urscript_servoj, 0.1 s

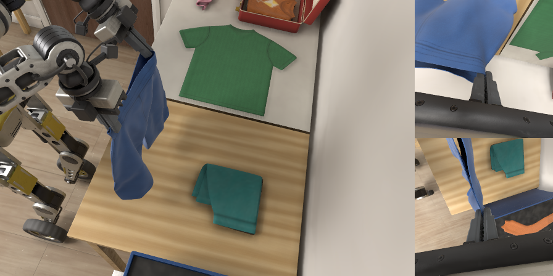R joints 131 26 -106 83 113 -89 -36, 497 -115 1229, 26 0 -97, 97 0 26, 3. L joints 111 37 -80 111 73 -93 -107, 492 115 1220, 67 0 -75, 0 100 0, 2. Torso joints 453. Base. Camera 729 -440 1836, -5 50 -86, 97 23 8
servoj([2.2799, 0.4524, -1.8570, 1.4504, 1.9752, -1.5476, -0.6358]) # right
rq_move(248) # right
servoj([1.9294, 0.6413, -1.3933, 1.9457, 1.2782, -1.6284, -1.8753]) # left
rq_move(251) # left
set_torso([0.453])
set_base([0.000, 0.000, 0.0000])

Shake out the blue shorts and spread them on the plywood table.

servoj([2.2800, 0.4524, -1.8567, 1.4502, 1.9751, -1.5480, -0.6371]) # right
rq_move(255) # right
rq_move(255) # left
